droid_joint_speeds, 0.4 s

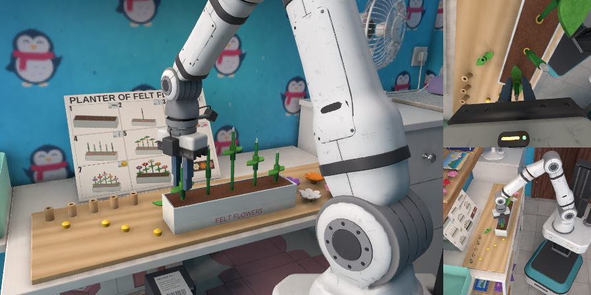R joints 52 18 117 1 45 78, 337 -353 116, 1 0 -100, -76 65 -1, 20. Torso joints 395. Base. Camera 269 420 454, -2 -95 -31, -100 2 1

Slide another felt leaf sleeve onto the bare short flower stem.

[0.00, 0.00, 0.00, 0.00, 0.00, 0.00, 0.75, 0.000, 0.000, 0.000, 0.000]
